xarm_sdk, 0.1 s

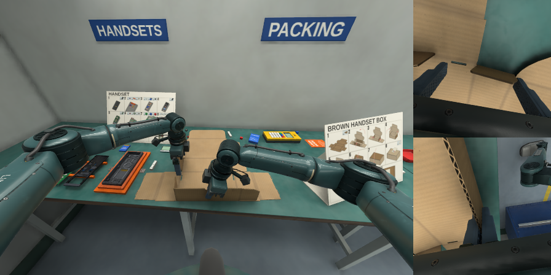R 415 3 45, 0 27 -96, -100 -3 -1, 3. L 565 132 55, 3 0 -100, 100 2 3, 110. Base. Camera 116 2 503, 82 2 -57, 3 -100 0
right.set_servo_cartesian([414.8, 3.4, 45.2, -179.7, 15.4, -88.2])
right.set_gripper_position(20)
left.set_servo_cartesian([564.8, 132.4, 54.7, 178.3, -0.2, 91.0])
left.set_gripper_position(850)
base.move(0.0, 0.0, 0.0)

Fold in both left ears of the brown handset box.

right.set_servo_cartesian([415.9, 3.4, 34.2, -179.7, 15.2, -88.6])
right.set_gripper_position(0)
left.set_servo_cartesian([549.2, 132.9, 65.9, 181.0, -0.1, 91.0])
base.move(-0.2, -0.1, 0.0)
